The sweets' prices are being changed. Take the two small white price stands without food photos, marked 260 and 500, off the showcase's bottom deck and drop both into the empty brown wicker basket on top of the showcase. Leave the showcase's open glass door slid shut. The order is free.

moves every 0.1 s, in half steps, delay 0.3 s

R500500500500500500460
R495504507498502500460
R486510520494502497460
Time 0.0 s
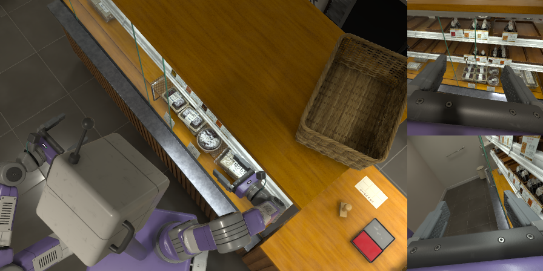C568 R529835357433515573574522564094e527770287 L408786369561529574572520433094e368797256

R474518540489504496500
R460528557483508493500
R452536570480510490460
R446538577478512490462
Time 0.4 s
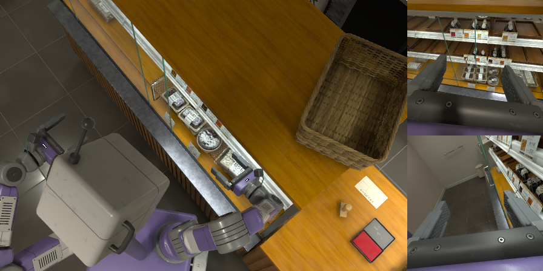C568 R526837361434519573575524561082e526770287 L408786369561529574572520433094e368797256

R444538579476514489500
R444538579476514489500
R444536581478514490500
R444534581478514488500
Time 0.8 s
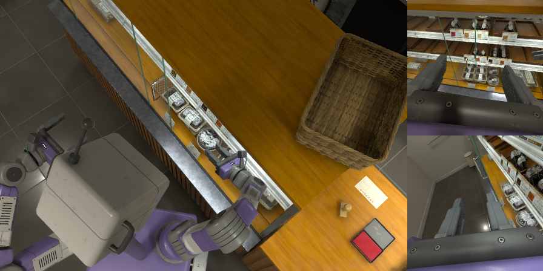C568 R514846378443536573582527551030e526770289 L408786369561529574572520433094e368797256

R444532581476516485500
R444528581478518486500
R440524580481518484500
R438520578481518484500
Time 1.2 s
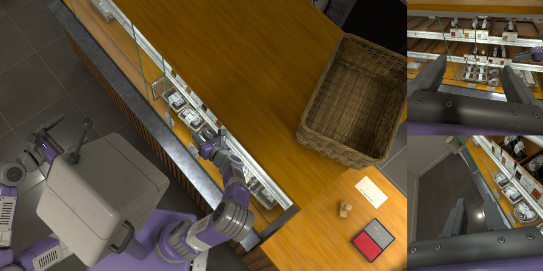C568 R502853396454554571589527537030e530772299 L408786369561529574572520433094e368797256

R438514567487520483500
R442506558493522484500
R444500556501522484500
R439504551505526485500
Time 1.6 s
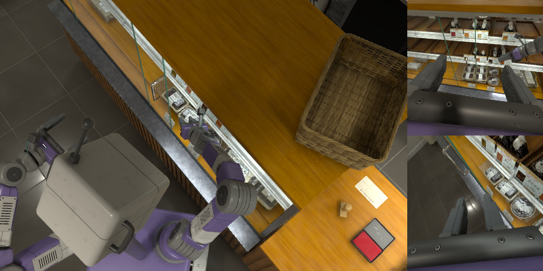C568 R488858412471568568596520521030e531776316 L408786369561529574572520433094e368797256

R436508549511530486500
R434512546514532489500
R434518544514532489500
R436524545514532489500
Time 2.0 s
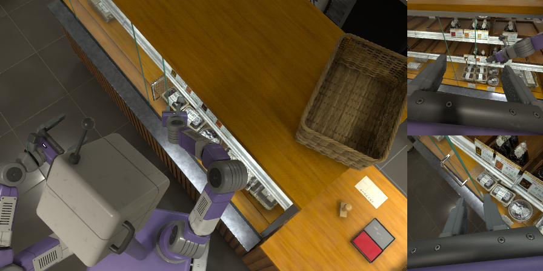C568 R475859424493568573600509502030e524782334 L408786369561529574572520433094e368797256

R436528547512532490500
R438532545512532492500
R443532540511530494500
R457524530507522495500
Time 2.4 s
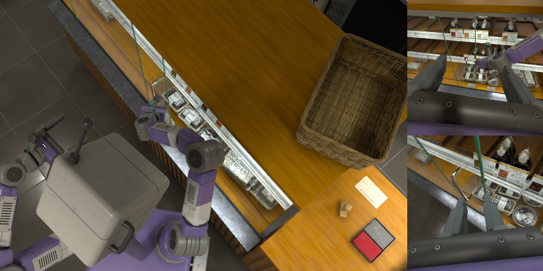C568 R461864434517560578597502478030e505792352 L408786369561529574572520433094e368797256

R474516519505514497500
R490508510
hold
R500500500
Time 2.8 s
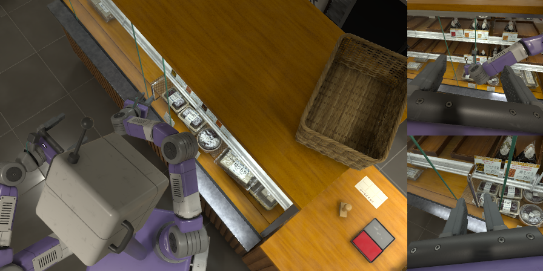C568 R451870441533554577592500461030e488804359 L408786369561529574572520433094e368797256

R500500500500500500500
hold
R500502502
R504506509
R508512520
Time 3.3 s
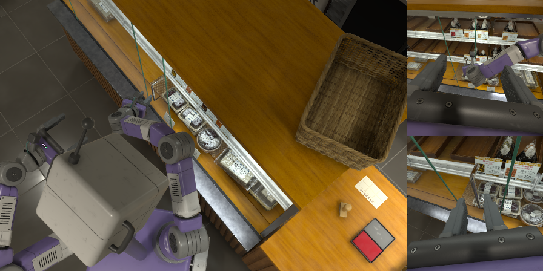C568 R450870442533554577592500460030e487805360 L408786369561529574572520433094e368797256

R514522533
R516528542
R517526540
R516522534
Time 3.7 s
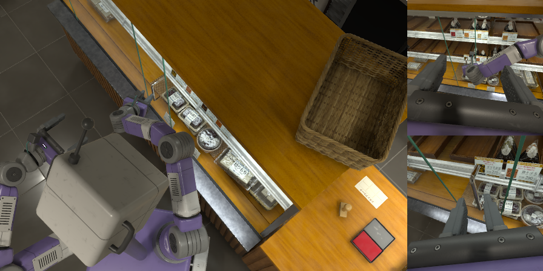C568 R452873446534554577592500460030e487808362 L408786369561529574572520433094e368797256

R511518527
R506512520
R502506509500500498500
R502500502
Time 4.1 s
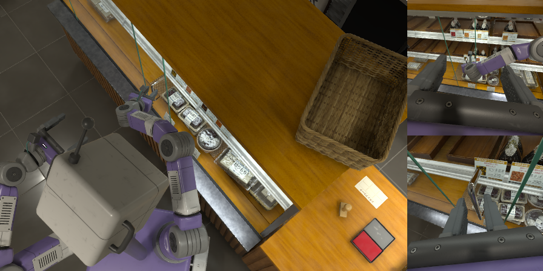C568 R456878454534554577592500460030e487813364 L408786369561529574572520433094e368797256

hold
R500500500502500500495
R500500500
hold
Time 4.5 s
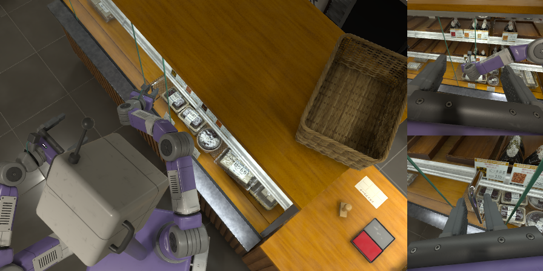C568 R456879455534553577592499460030e486815365 L408786369561529574572520433094e368797256

R500500500500500500495
hold
R500500500500500500495
hold
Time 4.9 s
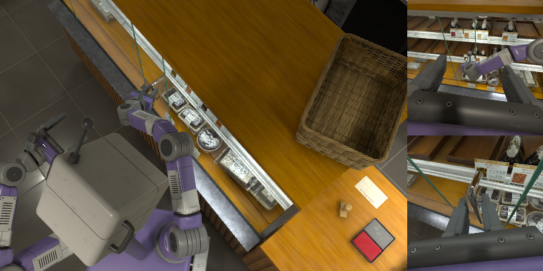C568 R456879455534553578592500460021e486815365 L408786369561529574572520433094e368797256

R500500500500500500495
hold
R500500500500500500497
hold
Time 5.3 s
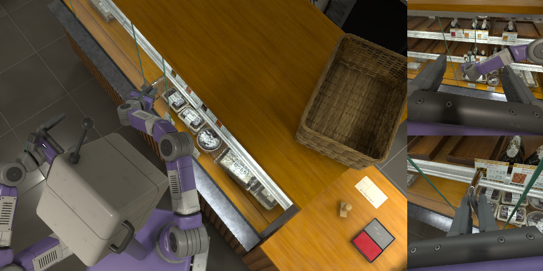C568 R456879455534553578592500460011e486815365 L408786369561529574572520433094e368797256

hold
hold
R498500500498500500497
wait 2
R490500510
R482500521
R472500531
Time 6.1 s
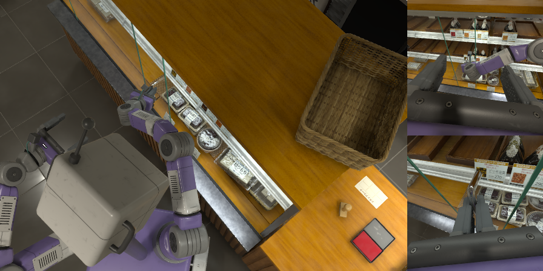C568 R456879455534553578592500460010e486814365 L408786369561529574572520433094e368797256

R468500537
R471500533
R477500526
R482500521
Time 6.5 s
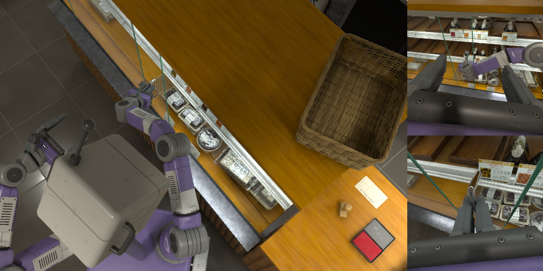C568 R452879460535553577591500459010e481820366 L408786369561529574572520433094e368797256

R479500524
hold
hold
hold
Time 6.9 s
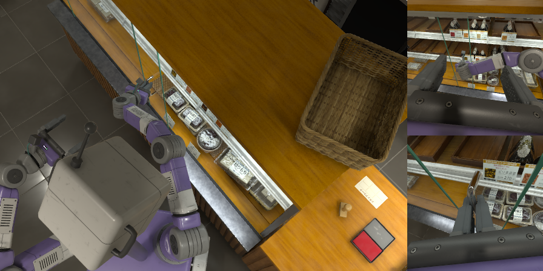C568 R451879461536554576590500457010e478824366 L409786367561529574572520433094e368797256

R484500519
R489500512502492500518
hold
R492500511
R496500509500496498500
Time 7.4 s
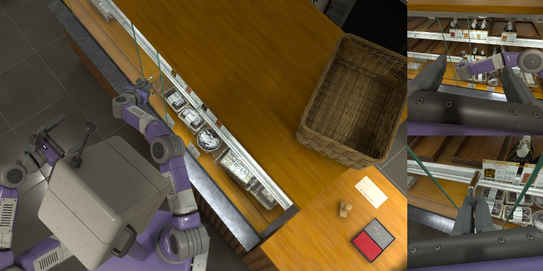C568 R451879461536554576590500457010e479822366 L408786368561529574572520433094e368797256

R500502500
R495500485
R488502467
R480508445500502502500
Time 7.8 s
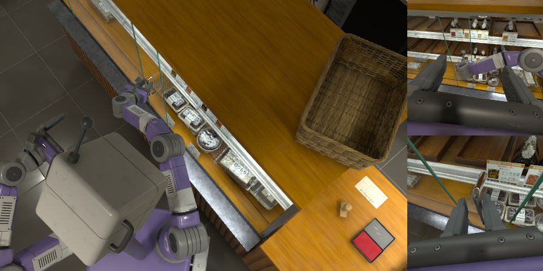C568 R450879463534553578592499460028e479823366 L408786369561529574572520433094e368797256

R480520427498504502500
R489540418496508499500
R501560421496512501500
R514574429496514501500
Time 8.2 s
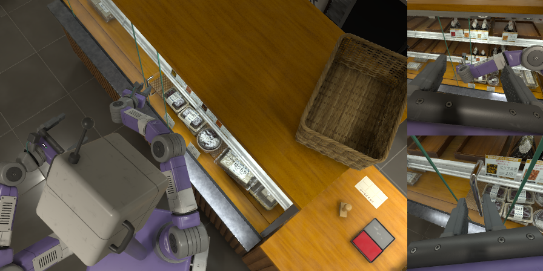C568 R447880453534553577591500459028e479817364 L408786369561529574572520433094e368797256

R522582437494516501540
R531588445493518503540
R536588452495516503540
R541588457496514501540
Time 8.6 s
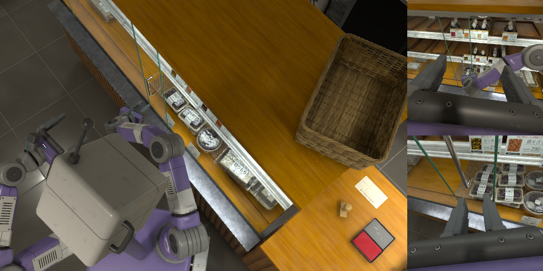C568 R448894437540556572588499452028e478819365 L408786369561529574572520433094e368797256

R544586462496514501540
R551586467498514502540e513552515
R552586471498514502535
R556586474498512502500
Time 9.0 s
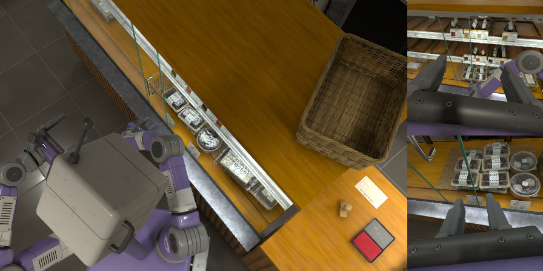C568 R456913426548559565581499442052e478828368 L408786369561529574572520433094e368797256

R558582477500512502500
R559582479500512500500
R562582484500510500500
R562582484500510500500
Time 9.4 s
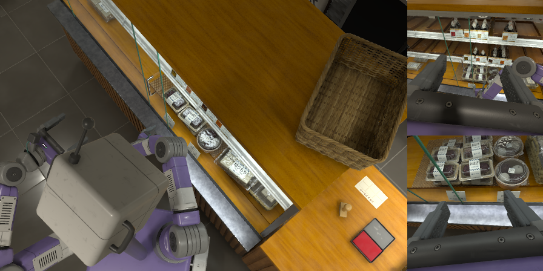C568 R468933420553560559575499434094e482841370 L408786369561529574572520433094e368797256

R562580486500510502500
R560574487500510502500
R555566488500508500500
R540550492500506500500
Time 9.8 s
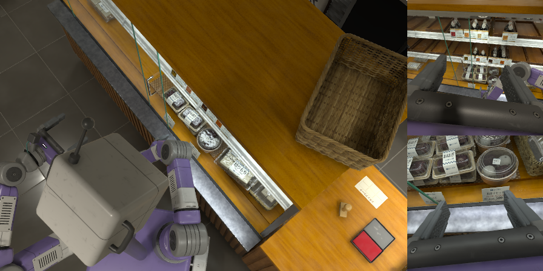C568 R483953415558561554568500427094e486854371 L408786369561529574572520433094e368797256

R527532495
R513514498
R502504498500500500500
R500500500
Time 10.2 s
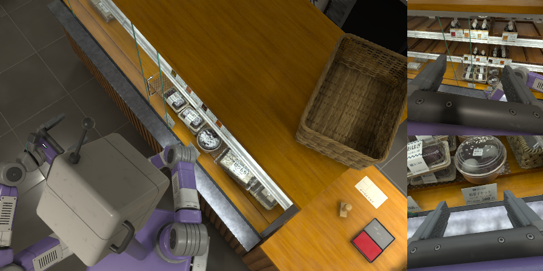C568 R492964414561561551565500424094e490863370 L408786369561529574572520433094e368797256

hold
R502502500
R507510505
R514522513
R526536523
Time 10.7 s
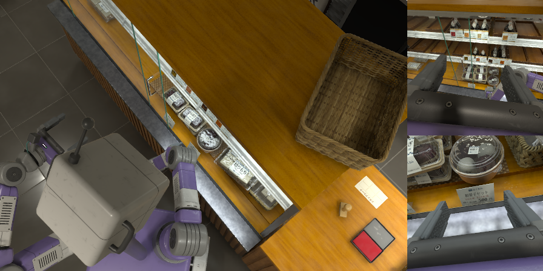C568 R493965413561561551565500424094e490864370 L408786369561529574572520433094e368797256

R533544529
R533540529
R528530524
R519522518
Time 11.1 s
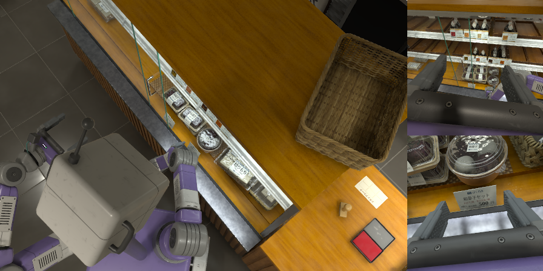C568 R499973418561561551564500423094e492871368 L408786369561529574572520433094e368797256

R514516511
R509508506
R502502502
hold
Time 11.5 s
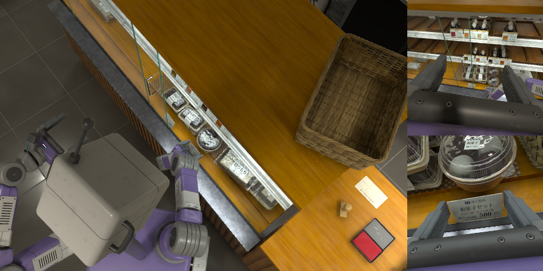C568 R504978422561561551564500424094e493877366 L408786369561529574572520433094e368797256

R500498500500500500497
R500500500
hold
hold
hold
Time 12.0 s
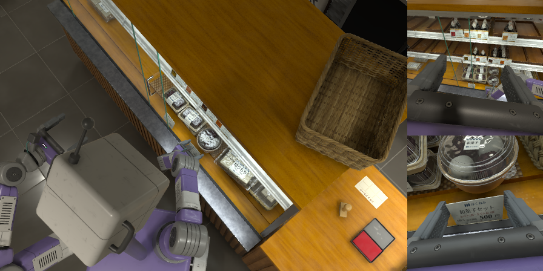C568 R504978423561561551565500424094e493877365 L408786369561529574572520433094e368797256

hold
hold
R500500500500500500497
hold
R500500500500500500497
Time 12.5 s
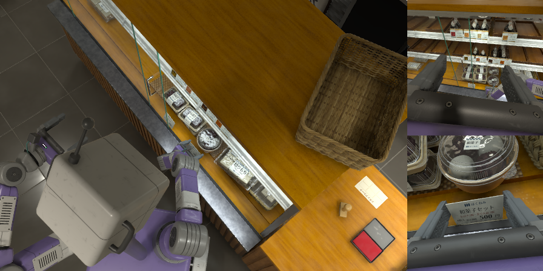C568 R504978422561561551565500424091e493877365 L408786369561529574572520433094e368797256

hold
R500500500500500500497
hold
R500500500500500500497
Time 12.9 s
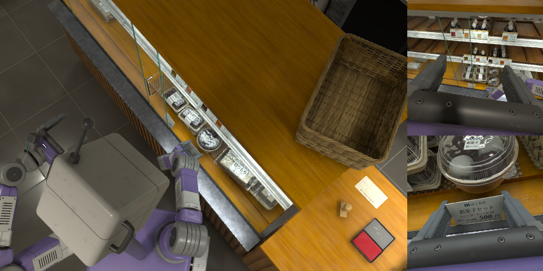C568 R504978422561561551565500424085e493877365 L408786369561529574572520433094e368797256

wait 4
R498490498
R495480495
R487470493
R482464488
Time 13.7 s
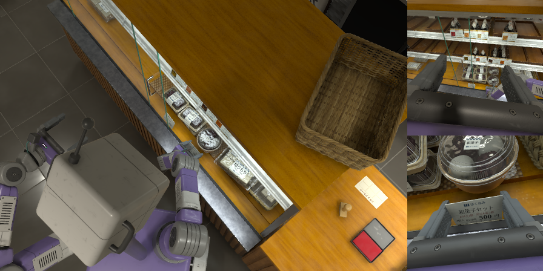C568 R504978422561561551565500424082e493876366 L408786369561529574572520433094e368797256

R475458483
R469456480
R475464483
R482476488
